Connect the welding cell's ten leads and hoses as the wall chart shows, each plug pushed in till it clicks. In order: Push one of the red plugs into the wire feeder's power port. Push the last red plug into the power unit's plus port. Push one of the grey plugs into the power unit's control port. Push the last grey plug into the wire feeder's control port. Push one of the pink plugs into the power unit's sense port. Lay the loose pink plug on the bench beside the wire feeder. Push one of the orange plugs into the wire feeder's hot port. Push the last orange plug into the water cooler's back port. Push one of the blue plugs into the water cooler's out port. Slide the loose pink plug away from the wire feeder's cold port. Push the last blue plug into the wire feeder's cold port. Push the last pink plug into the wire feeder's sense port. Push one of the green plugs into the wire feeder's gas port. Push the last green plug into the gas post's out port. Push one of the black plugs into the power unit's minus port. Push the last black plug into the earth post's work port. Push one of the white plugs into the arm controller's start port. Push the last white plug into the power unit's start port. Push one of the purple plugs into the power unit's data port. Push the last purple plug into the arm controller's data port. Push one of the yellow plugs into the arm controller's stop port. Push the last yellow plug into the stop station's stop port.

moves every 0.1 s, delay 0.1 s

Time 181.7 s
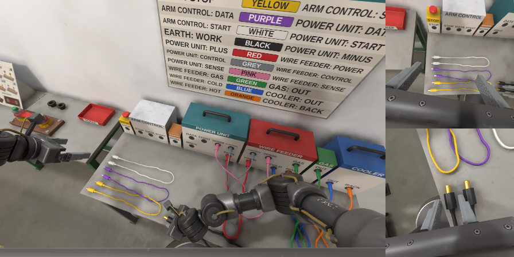C551 R477701284457588521544500590034e572629290 L397630328527582550588500453110e344575243 E500551

R501507500
R501505500
hold
hold
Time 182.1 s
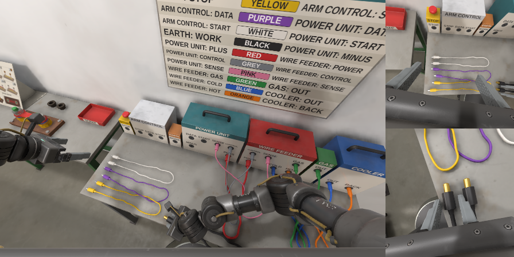C551 R477704284457588521544500590034e571630290 L396630328527582551588500453110e343575243 E500551

hold
R500500500500500500466
hold
hold
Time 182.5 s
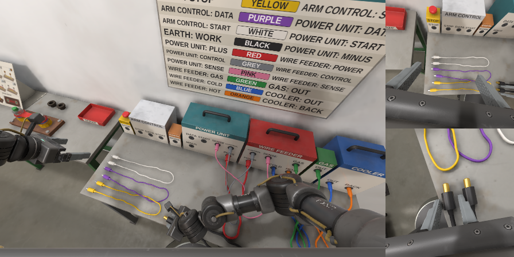C551 R476704284457588521544500590032e570630290 L396630328527582551588500453110e343575243 E500551

hold
hold
hold
R501496500
R501490501
